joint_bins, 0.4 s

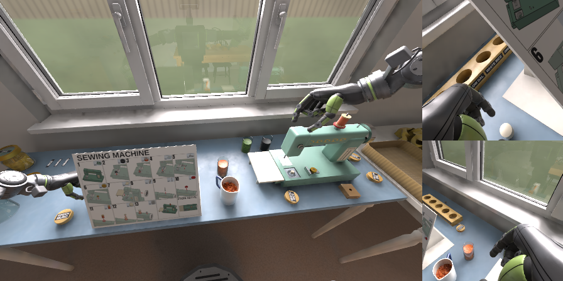R joints 97 82 -74 101 121 -73 12, 424 -319 383, -18 48 -86, 94 34 0, 23, tips 15 21 124, 15 74 126, 6 43 74, -10 40 66, -21 39 60. L joints 59 72 -82 65 130 -46 -54, 477 481 51, -8 -16 -98, -89 45 0, 24, tips 15 -20 124, 15 -74 125, 7 -43 74, -10 -40 66, -21 -39 59. Torso joints 420. Base. Camera 105 -9 635, 73 -8 -68, -11 -99 0

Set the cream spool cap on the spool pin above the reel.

128 128 128 128 128 128 128 60 128 128 128 128 128 128 128 128 128 128 128 128 128 128 128 113 120 132 119 136 136 115 62 128 128 128 128 128 128 128 128 128 128 128 128 128 128 128 128 128 128 128
